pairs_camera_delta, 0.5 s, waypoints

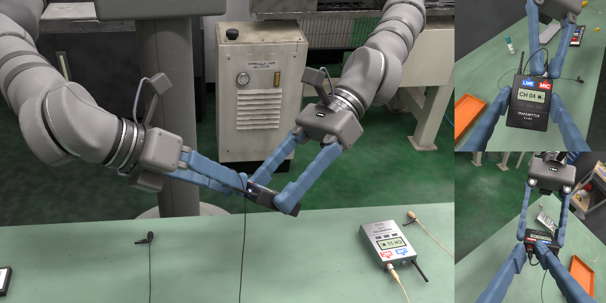R 6 48 644, 78 32 54, 59 -12 -80, 14. L 64 61 658, -66 73 -19, -49 -22 84, 63. Camera 1447, 1 -78 -62

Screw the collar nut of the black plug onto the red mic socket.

R: position x=+0 y=+0 z=+0 rotation rx=-1.4 ry=-0.8 rz=-0.9 grip=-7 | L: position x=+0 y=+0 z=+0 grip=-10
